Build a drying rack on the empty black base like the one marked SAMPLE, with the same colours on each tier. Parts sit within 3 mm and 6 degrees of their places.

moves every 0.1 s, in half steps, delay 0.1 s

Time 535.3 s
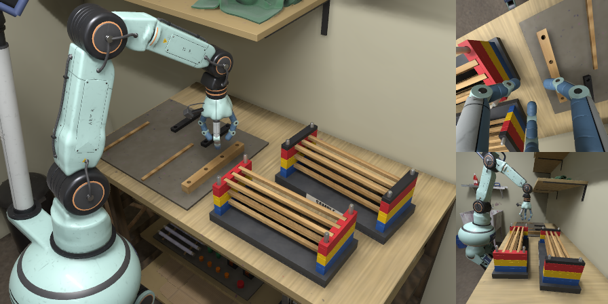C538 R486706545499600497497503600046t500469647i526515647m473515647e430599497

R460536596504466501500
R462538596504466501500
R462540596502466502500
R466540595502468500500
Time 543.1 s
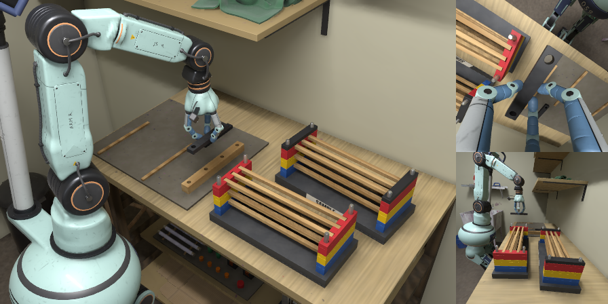C538 R481691527505600499423505564024t500475647i513510646m485511645e413593482

R511508493i496495497m504496498
R524518485
R541528475500498500500
R552534467
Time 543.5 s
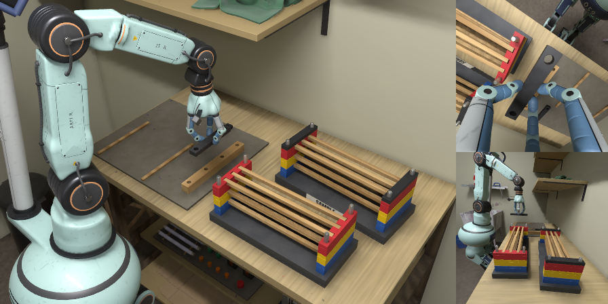C538 R486695524505600499422504563023t500475647i513510645m486511645e416594485

R554536465
R548534468
R535528475
R522522485
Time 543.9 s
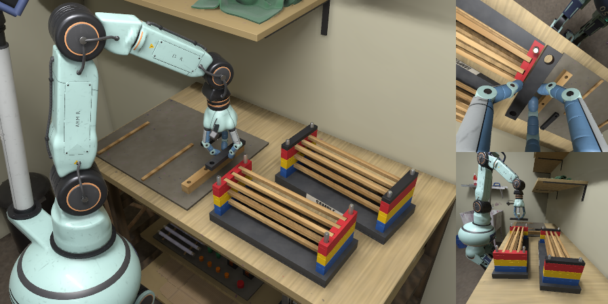C538 R495701518504600499422504563023t500475647i513510645m486511645e424595488

R509518493
R502518498
R500522500
R500522502
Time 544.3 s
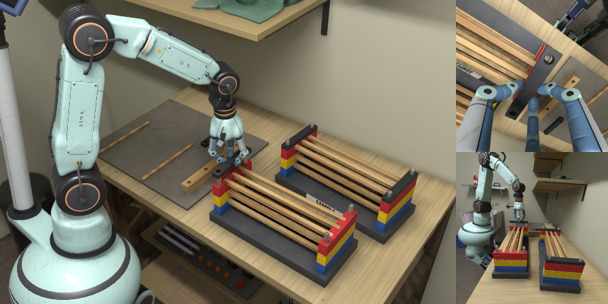C538 R497706516505600499422504563023t500475647i513510645m486511645e427596489

R500514500
hold
hold
hold
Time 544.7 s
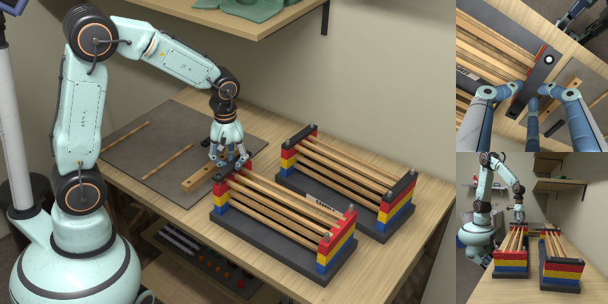C538 R497708516505600499422505563023t500475647i513510645m486511645e428597490

R498512502
R498522502500502500500
R500524500
R500518500
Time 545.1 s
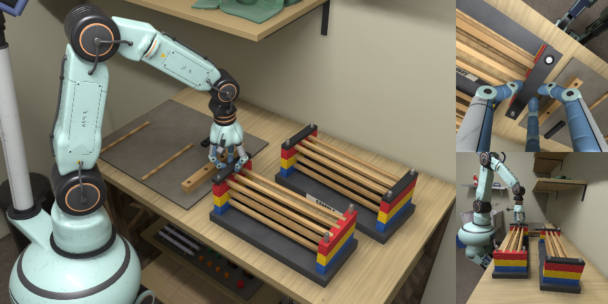C538 R497711517505600498423505563023t500475647i513510645m486511645e430597491

R500510500
hold
hold
R502500498
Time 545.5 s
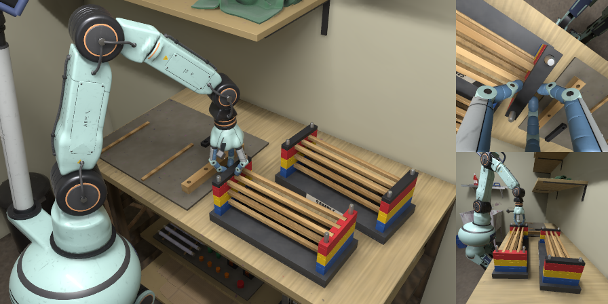C538 R497713517505600498423505563023t500475647i513510645m486511645e430598491

R501500496
hold
hold
hold
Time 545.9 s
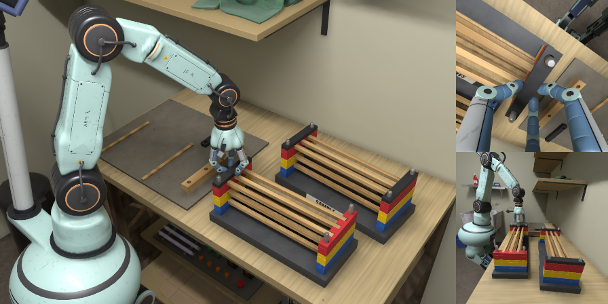C538 R497713516505600498423505563023t500475647i513511645m486511645e430598491

Rt500504499i498497499m501498499
Rt500501500i499500500m501500500
Rt500498500i502501500m498501500
Rt500496500i504502500m496502500
Rt500494499i510504500m491503500
Ri511504501m490503501
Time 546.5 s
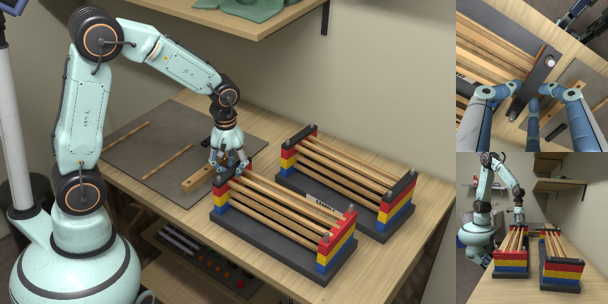C538 R497713516505600498423505563032t500471647i516513645m483513645e430598491

Rt500499499i509502501
Rt500502500m496501501
R500492500t500502500i502500501m498500501
R500478500
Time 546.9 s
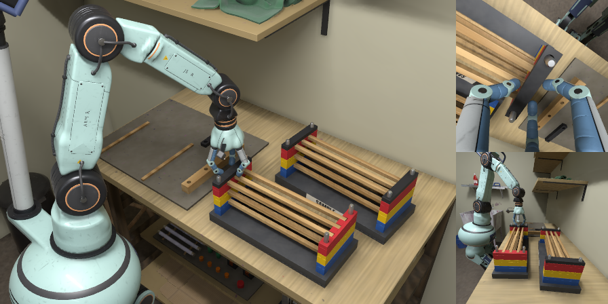C538 R497712516505600498423505563042t500470646i525515646m476515646e430597491

R500464500m499500501
R500454500
R500456500
R500466500
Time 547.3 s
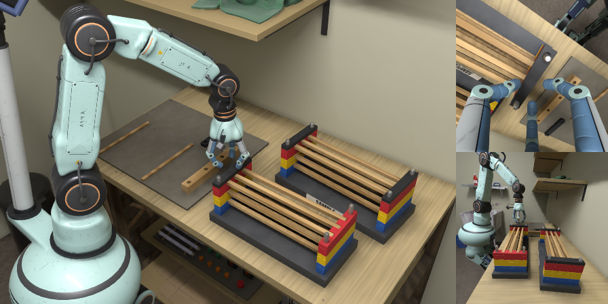C538 R497703516505600499423505563043t500470646i525515647m475515647e425596489

R502480500
R502492500
R500498500
hold
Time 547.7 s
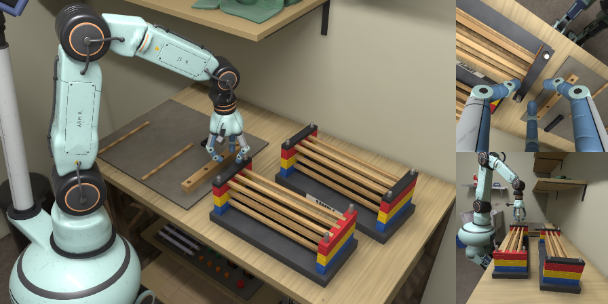C538 R497701516505600498423505563043t500470646i525515647m475515647e424596488

hold
R495502521t500499500i502500500m499501500
R489506544500502502500
R486516568
R483528585500502502500m499500500
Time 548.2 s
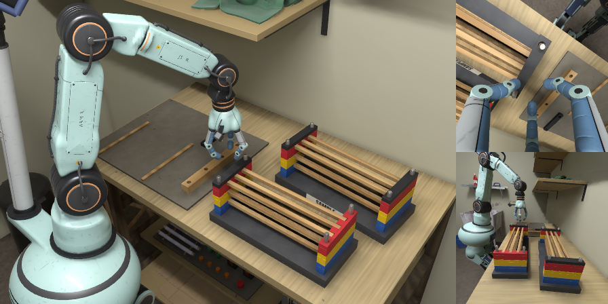C538 R495703527504600498423504564045t500469646i527515647m474516647e426596490

R481534591
R482536593502504500500
R482538593
R484540593502502502500
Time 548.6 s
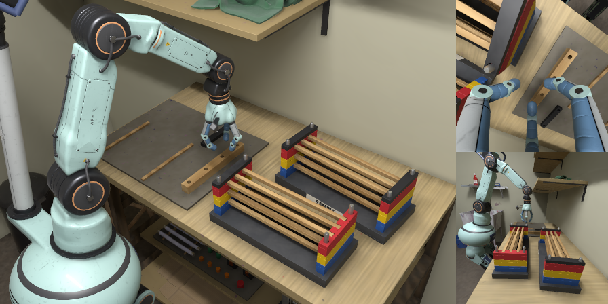C538 R492710545504600498425504566046t500469646i527515647m473515647e433600499

R484540595502502502500
R485538593502504502500
R485536593
R486536595502502502500
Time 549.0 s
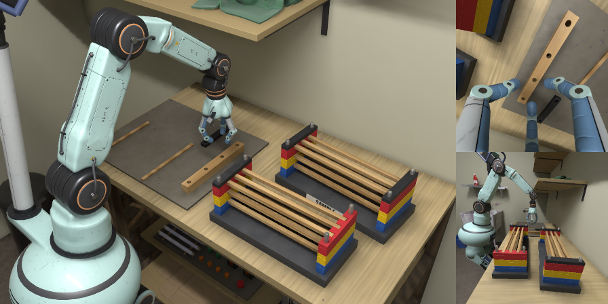C538 R488718565503600498426503567046t500469646i527515647m473515647e439608511

R486536597
R486534597502498502500
R488532596
R488530596504496501500
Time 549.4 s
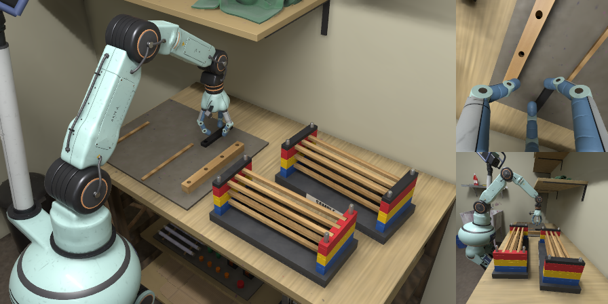C538 R485726586501600499426502567046t500469646i527515647m473515647e443618525

R486530595504494501500
R486530584502494502500
R490528564502496500500
R495524539502496500500
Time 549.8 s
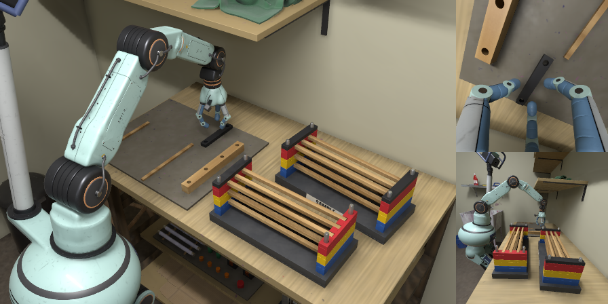C538 R482733605500600500423501564046t500469646i527515647m473515647e445630536

R498514518
hold
hold
hold
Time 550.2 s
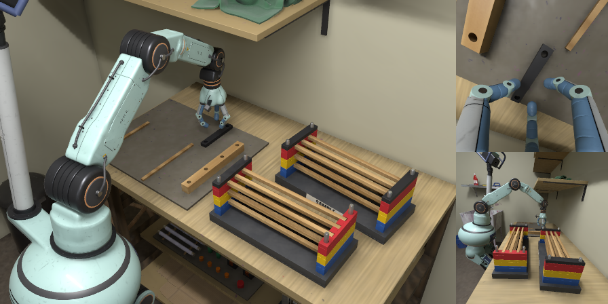C538 R482734606500600500423500563046t500469646i527515647m473515647e445632538

R500516500
R500532500
R498540500
R498542500
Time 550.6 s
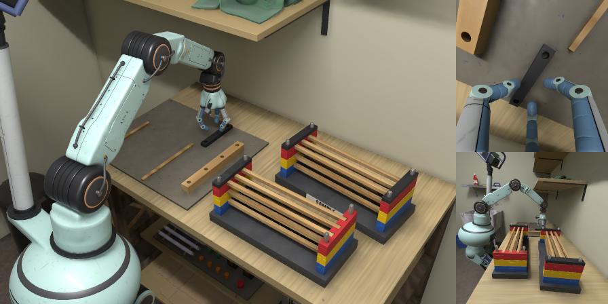C538 R482740606500600500423500563046t500469646i527515647m473515647e446634539

R500536500
R500526500
R500514498
hold
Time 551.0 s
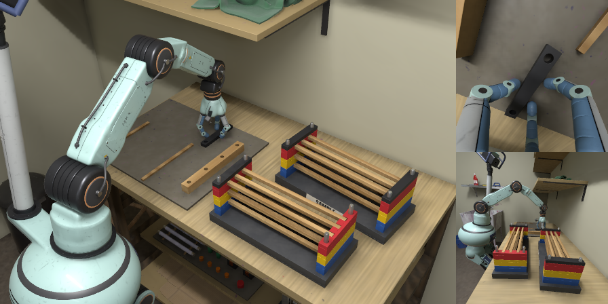C538 R482746606500600500423500563046t500469646i527515647m473515647e447637541

R500500500
Rt500505500i495498500m505497500
hold
Rt500505500i495498500m505497500
Rt500505500i495497500m505497500
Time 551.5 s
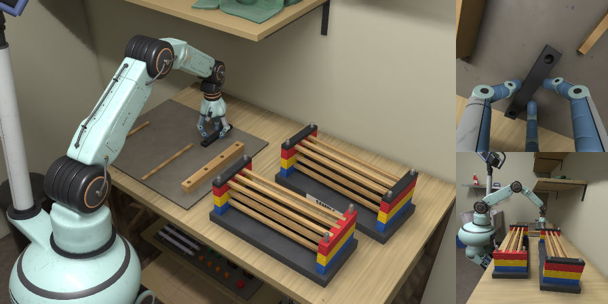C538 R482746606500600501423500563038t500473647i523514647m477513647e447637541

Rt500505500i495497500m505497500
Rt500499500m501499500
Ri495497499
Rt500499499i495496499
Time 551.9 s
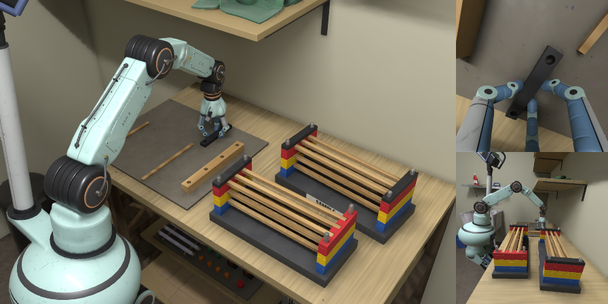C538 R482746606500600501423500563033t500474647i520512647m480512647e447637541

Rt500503499i498498499m503498499
Rt500508498i496497498m507496497
R500498500t500510497i494496497m510494496
R500486500m508494496
